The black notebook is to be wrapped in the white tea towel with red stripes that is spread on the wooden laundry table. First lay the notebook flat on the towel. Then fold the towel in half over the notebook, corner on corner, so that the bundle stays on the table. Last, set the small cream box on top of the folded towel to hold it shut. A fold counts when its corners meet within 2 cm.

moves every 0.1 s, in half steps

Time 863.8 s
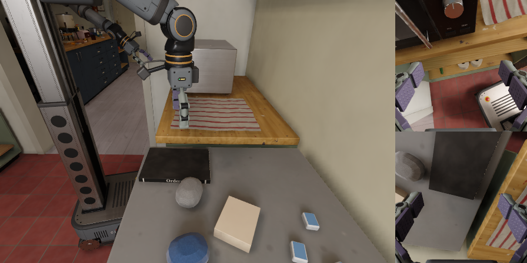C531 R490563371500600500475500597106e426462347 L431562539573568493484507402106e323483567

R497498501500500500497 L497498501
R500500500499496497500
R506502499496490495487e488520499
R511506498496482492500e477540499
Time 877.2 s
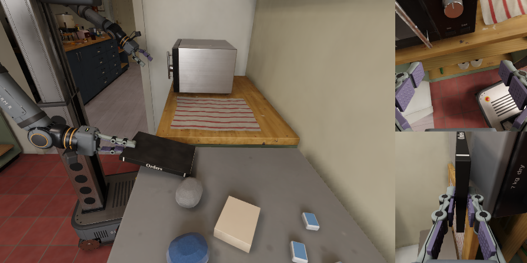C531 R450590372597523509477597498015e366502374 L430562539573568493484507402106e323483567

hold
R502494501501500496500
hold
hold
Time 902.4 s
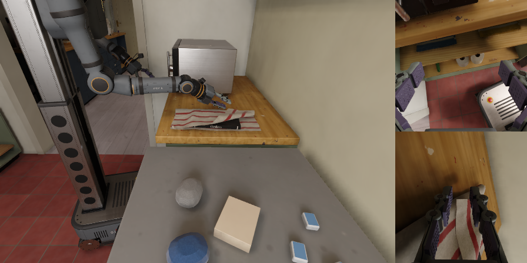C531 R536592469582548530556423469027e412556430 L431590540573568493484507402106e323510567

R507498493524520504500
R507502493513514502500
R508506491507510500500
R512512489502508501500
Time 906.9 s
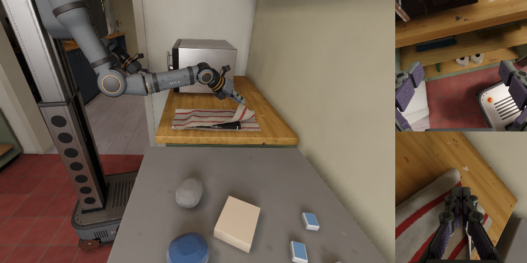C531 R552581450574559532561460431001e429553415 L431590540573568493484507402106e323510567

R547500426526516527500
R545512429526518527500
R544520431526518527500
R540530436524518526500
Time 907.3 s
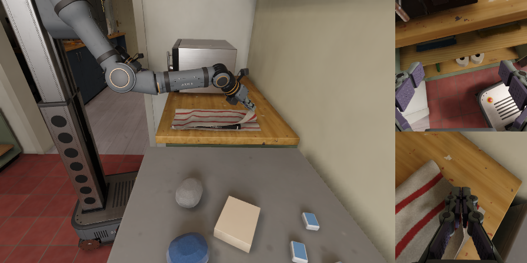C531 R561584438567566535558483420001e441546407 L431590539573568493484507402106e323510567

R535534444522516524500
R525532459518512519500
R514522476514506512500
R505510489507502507500
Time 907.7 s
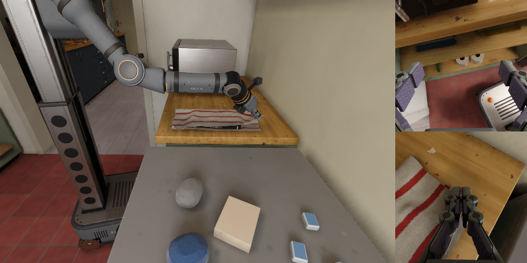C531 R565589431561569538554499416001e449540405 L431590539573568493484507402106e323510567

hold
R498496499
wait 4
R497498501
hold
hold
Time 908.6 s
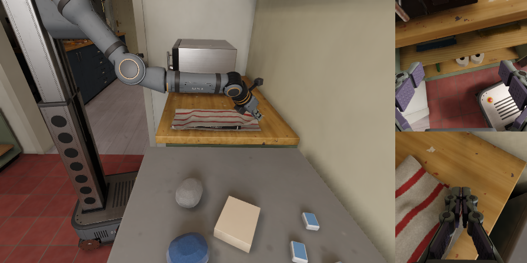C531 R565589430560570539554500416001e450539405 L431590539573568493484507402106e323510567

R503506492
R507514483
R509524475501502498500
R508528474
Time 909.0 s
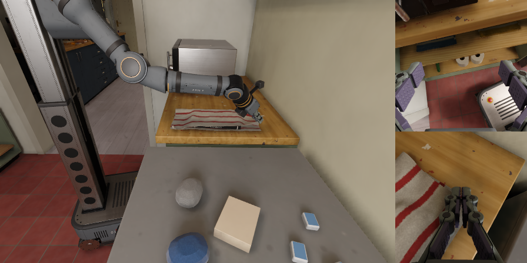C531 R566591429561570539554500416001e452538405 L431590540573568493484507402106e323510567

R507530478
R503526485500500500527
R501516491
hold
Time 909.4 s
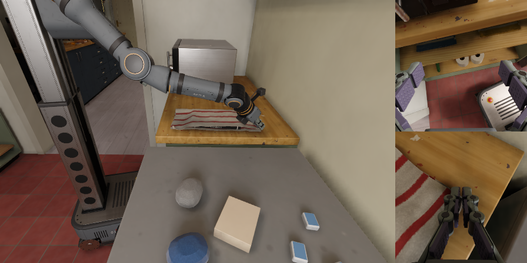C531 R568597425561569539554500416006e455535406 L431590539573568493484507402106e323510567

hold
hold
hold
R497496501
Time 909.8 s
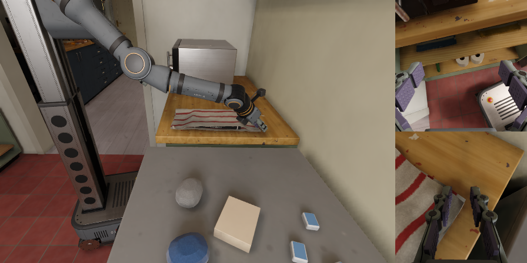C531 R568598425561569539553500415028e455535406 L431590539573568493484507402106e323510567

R497484501
R497470501
R498454499
R496452499
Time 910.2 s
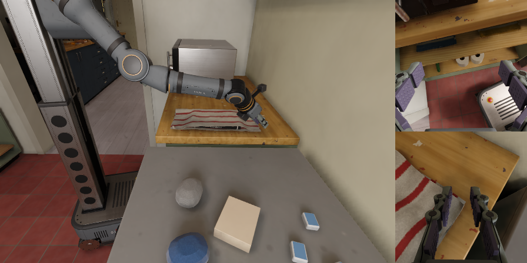C531 R568592425561569538553500415028e454536404 L431590539573568493484507402106e323510567

R497464498
R498482499
hold
hold
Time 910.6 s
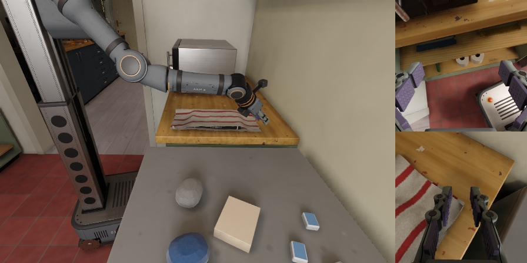C531 R568589425561569539553500415028e453537403 L431590539573568493484507402106e323510567

hold
R490494501494496498500
R483492501488490497500
R473488501482484495500
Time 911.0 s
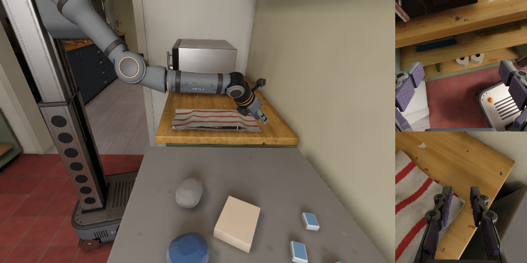C531 R566588425561570537557495418028e451538403 L431590539573568493484507402106e323510567

R466486501478478493500
R456486502474474492500
R450486503471472493500
R446486502468472493500
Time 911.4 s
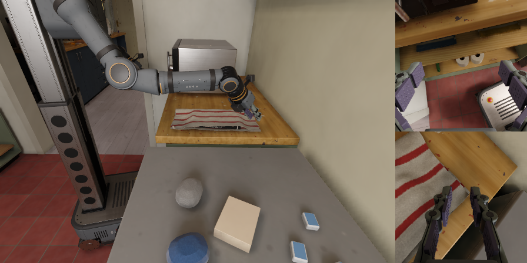C531 R558586425558574535568479430028e445542400 L431590539573568493484507402106e323510567

R446488502468472493500
R446488502468470493500
R446490502468470493500
R446492502467472495500
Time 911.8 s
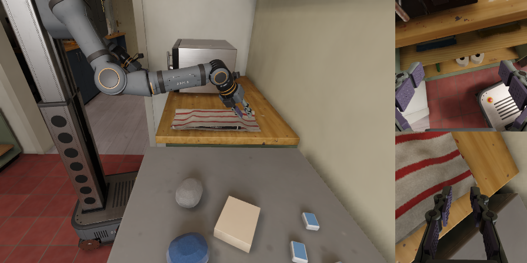C531 R548584426556578529578463449028e438545396 L431590539573568493484507402106e323510567

R446494502467472495497
R445494504469472496500
R445494504469472496495
R446494502469472496500
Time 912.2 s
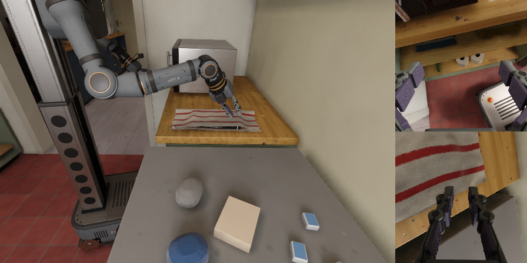C531 R539583426554581522583452472023e431548395 L431590539573568493484507402106e323510567

R446496502469470496497
R446498502469470496500
R446498502468470498497
R444498501468470498500
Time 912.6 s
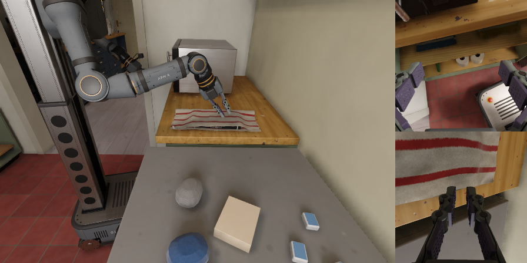C531 R529583427552584515585447499016e424550394 L431590539573568493484507402106e323510567

R444500501469470499497
R443500503469470499500
R445500504469470499497
R445502504470470502500
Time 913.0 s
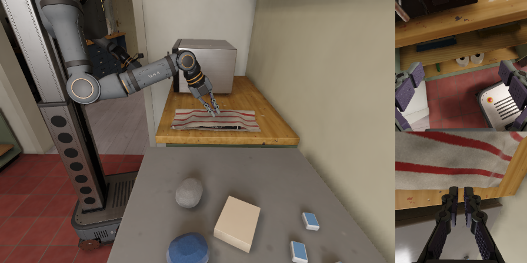C531 R518583427551586509582449525009e416552395 L431590539573568493484507402106e323510567

R444504501470470502500
R444504501472470503500
R441504502472468503497
R441506502471468504500
